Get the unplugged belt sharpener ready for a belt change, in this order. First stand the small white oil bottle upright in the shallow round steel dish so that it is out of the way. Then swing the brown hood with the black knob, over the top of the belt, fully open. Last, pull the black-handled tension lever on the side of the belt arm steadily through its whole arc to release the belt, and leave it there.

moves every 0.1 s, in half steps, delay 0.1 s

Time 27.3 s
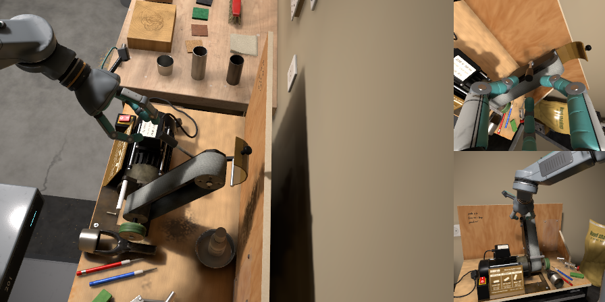C556 R477668373577562483511461409042t500471647i525515647m475515646e374606333

R550544486
R548542486
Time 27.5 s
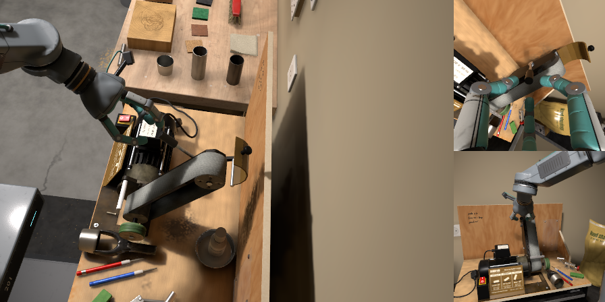C556 R479670372577562483511461409042t500471647i525515647m475515646e375606334

R540534489500500500500
R525522491
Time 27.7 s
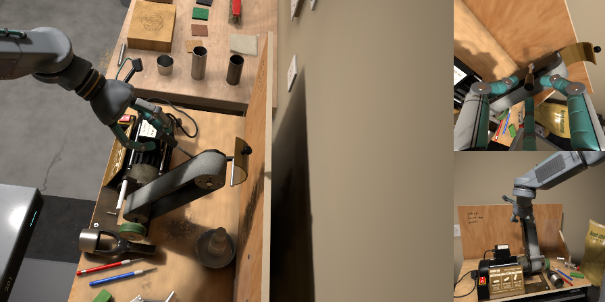C556 R484673371577561482511460409042t500471647i525515647m475515646e378607336

hold
hold
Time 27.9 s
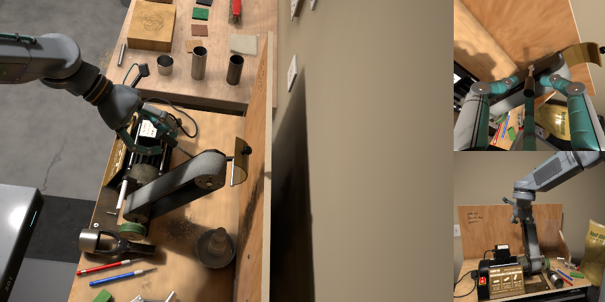C556 R486675371577562482511460409042t500471647i525515647m475515646e380607338

Rt500505500i496498500m504498500
hold
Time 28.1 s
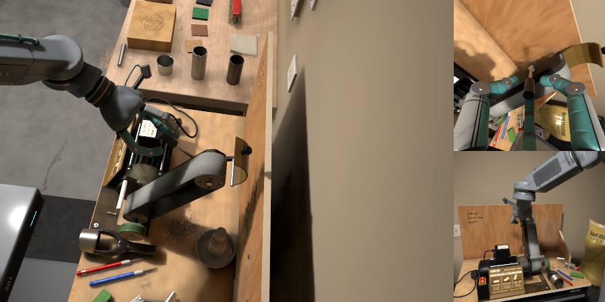C556 R487676371577562483511460409042t500471647i525515647m475515646e381607338

Rt500505500i496498500m504498500
Rt500505500i496497500m504497500
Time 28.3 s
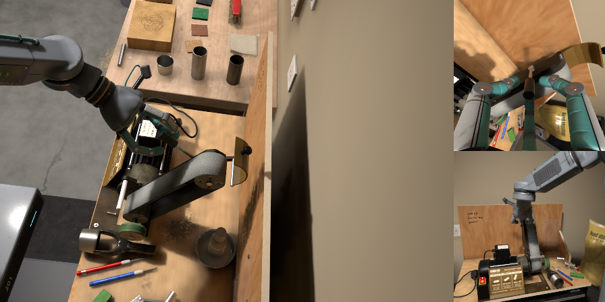C556 R487676371577562483511460409036t500474647i523513647m477514646e381607338

Rt500505500i496497500m504497500
Rt500505500i496497500
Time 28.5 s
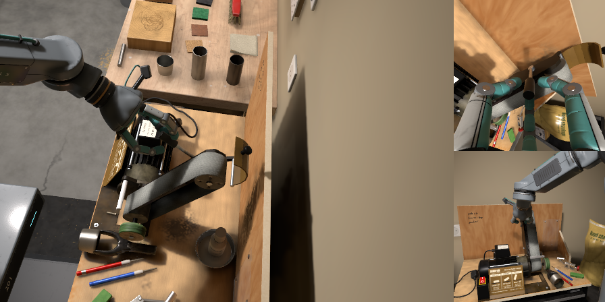C556 R487676371577561483511460409032t500477647i521512647m479513646e381607338

Rt500505500i496498500m504498500
Rt500505500i495498500m504498500
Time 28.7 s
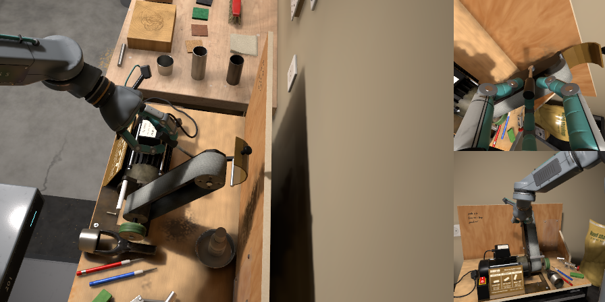C556 R487676371577561483511460409026t500480647i519510647m481511646e381607338

Rt500505500i495498500m504498500
Rt500505500i495498500m504498500
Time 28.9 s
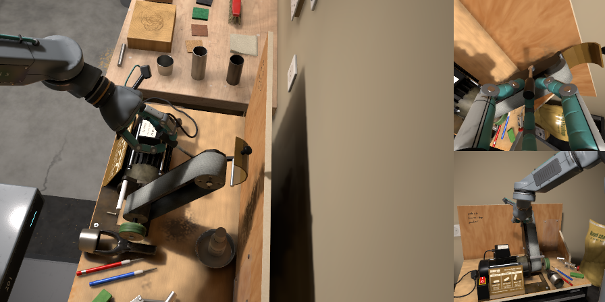C556 R487676371577561483511460409021t500483647i516509647m483510647e381607338

Rt500500499i495497500m504498500
Rt500499499i500499499m504498500
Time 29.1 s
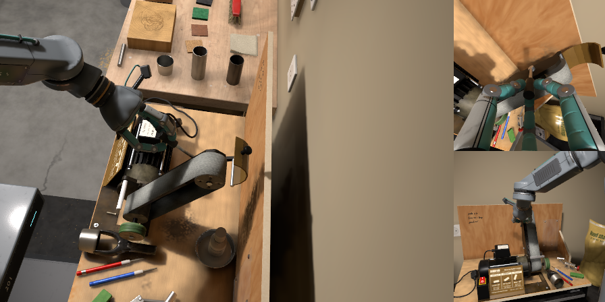C556 R487676371577561483511460409017t500485647i514508647m485509647e381607338

Rm504497500
Rt500502499i497498498m501499499
Rt500511495i485492493m511493493
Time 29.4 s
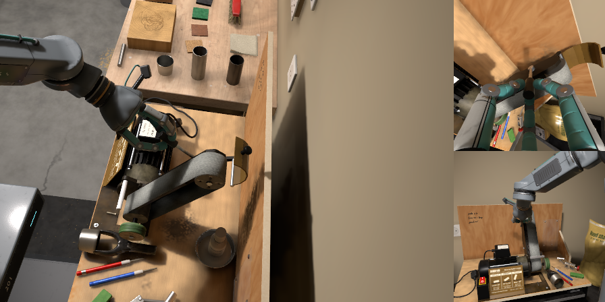C556 R487676371577561482511460409015t500483647i514508647m488507647e381607338

Rt500518491i477487486m519489486
Rt500519490i475486484m522488484
R502496498502500502500
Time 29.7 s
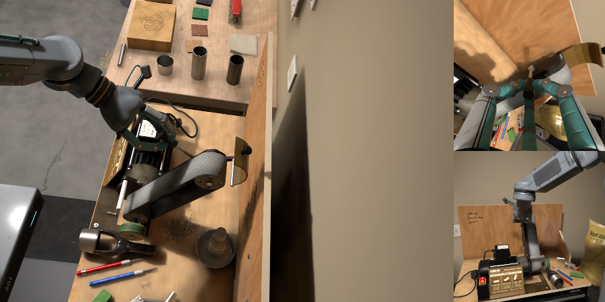C556 R487676371577561483511460409012t500485646i512507646m489506646e381607338

R508490499501500506500m521488486
R512484498503500508500i477487485
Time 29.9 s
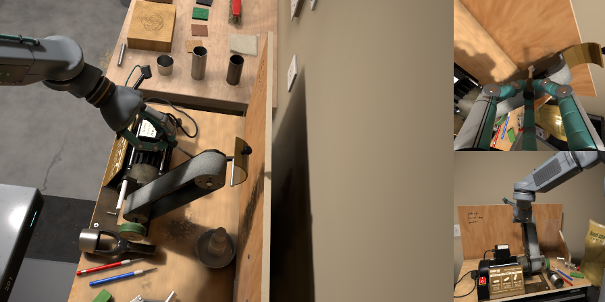C556 R487676371577562483511460409011t500485646i512507646m489506646e381607338

R514482498503500508500t500521489i474486482m524487483
R519480496503500508500t500523487i472484479m528486479
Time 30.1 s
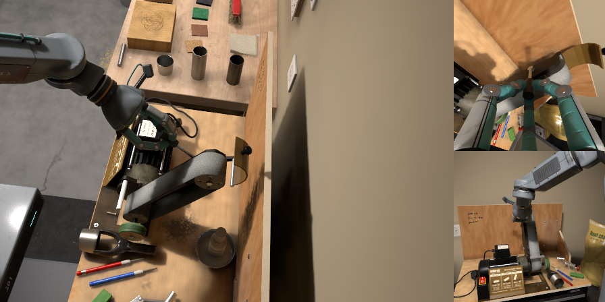C556 R488675371575564483512461409011t500485646i511506646m488506646e381607338

R521480497503500508500t500525485i470483476m530484476
R523480497503500510500
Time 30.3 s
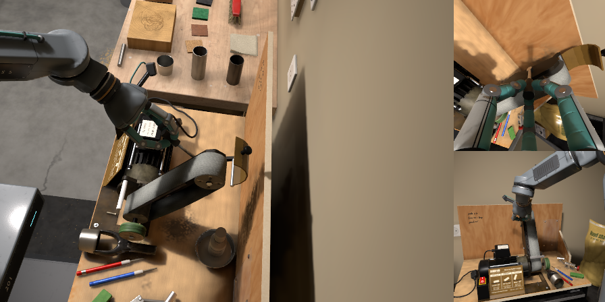C556 R489674370574566483513462408011t500486646i511506646m488506646e382607338

R525480495503500510500
R527480495503500510500i469483475
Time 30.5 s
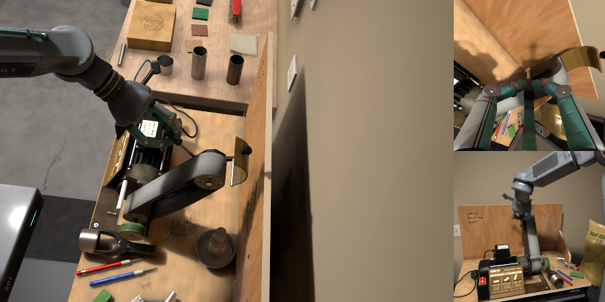C556 R490672370572568484514463408011t500486646i511506646m489506645e383607338

R529480496503500508500
R529482496503500508500
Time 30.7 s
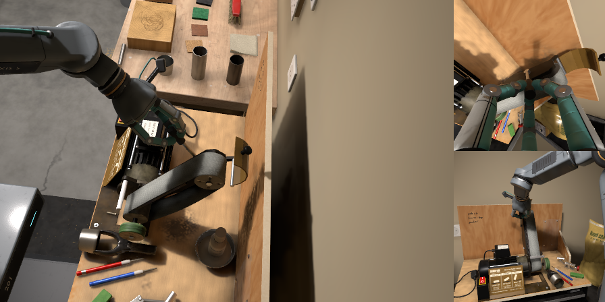C556 R492671370569570484515464408011t500486646i512506647m489506645e385608339

R531484496503500508500
R531486496503500510500i467482473
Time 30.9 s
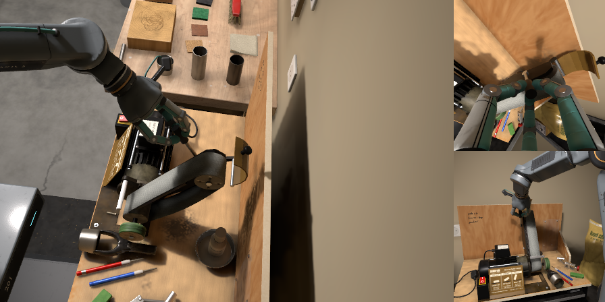C556 R494669370567572485516465408011t500486645i512507647m490507645e387608339

R531486496503498510500
R533488496503498510500m527483478
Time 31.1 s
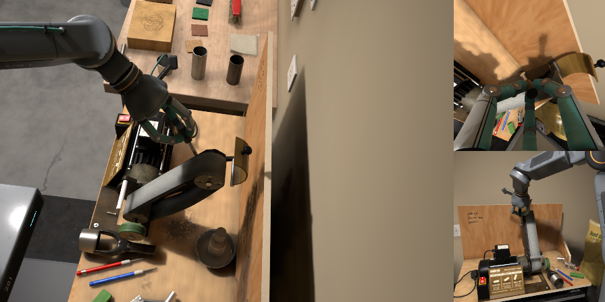C556 R496668370565575485517467407011t500487645i513507647m490507645e389609340

R533490496503498508500
R533492496503500508500t500523486i466482471m527483479
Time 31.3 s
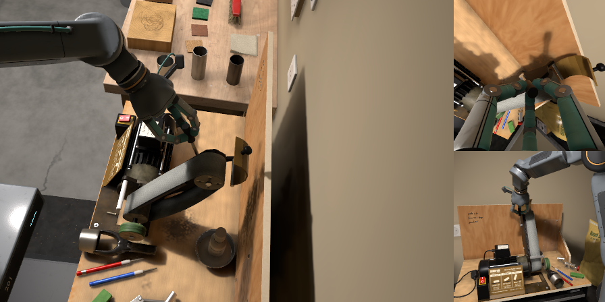C556 R499667370562577486519468407011t500487645i513507648m490507645e391609341

R533494496501500508500
R533496496501500506500
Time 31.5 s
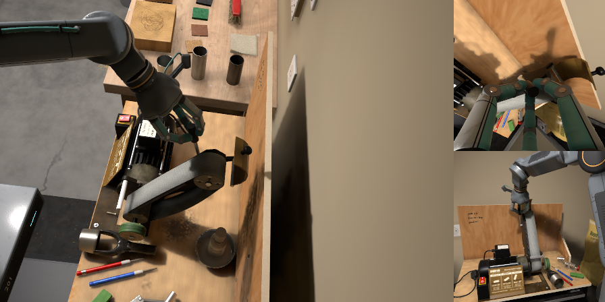C556 R501667369559579487520469407011t500487645i514507648m490507644e394610341

R533496496501500506500
R533498496503500506500
